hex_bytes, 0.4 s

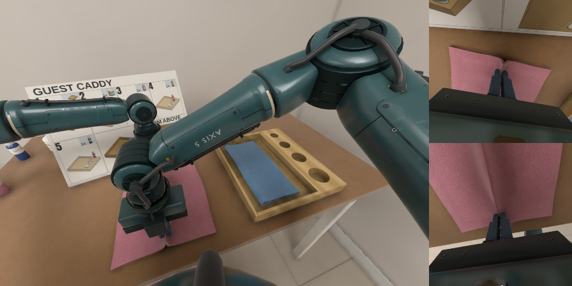R -113 373 158, -1 100 -1, 95 2 31, 4. L -177 371 347, 0 100 0, 95 0 31, 4. Base. Camera 403, 0 61 79, 100 0 0

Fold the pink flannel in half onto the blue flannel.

80B83E445800800800FFF80184B449800800800FFF800800800
